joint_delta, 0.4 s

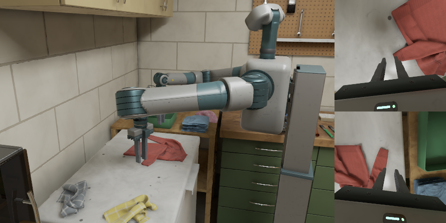R joints 74 34 -77 96 -103 95 65, 631 -179 102, 0 0 -100, -9 -100 0, 31. L joints 89 39 -109 109 -98 72 57, 561 195 45, 0 0 -100, -25 -97 0, 31. Torso joints 768. Base. Camera -35 1243 665, 38 -87 -30, -91 -40 1

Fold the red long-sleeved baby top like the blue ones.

L482467507512481508657500 B500500500
